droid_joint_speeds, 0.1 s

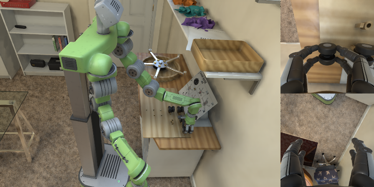R joints 52 -22 78 53 125 142 41, 326 -512 974, 0 0 -100, 86 52 0, 126, tips 18 -74 147, 18 74 147, -18 74 147, -18 -74 147. L joints -13 38 -4 60 143 114 77, 603 76 854, 0 -1 -100, -21 98 -1, 42, tips 19 29 146, 18 -30 146, -18 -29 146, -18 29 146. Torso joints 790. Base. Camera 345 -914 1978, -8 75 -65, 98 17 7

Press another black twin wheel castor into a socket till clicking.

[0.00, 0.00, 0.00, 0.00, 0.00, 0.00, 0.00, 0.00, 0.000, 0.000, 0.000, 0.000, 0.000, 0.000, 0.000, 0.000, 0.000, 0.000, 0.000, 0.000, 0.00, 0.00, 0.00, 0.00, 0.00, 0.00, 0.00, 0.78, 0.000, 0.025, 0.027, 0.000, -0.024, 0.034, 0.000, -0.023, 0.034, 0.000, 0.031, 0.037, 0.000, 0.000, 0.000, 0.00]
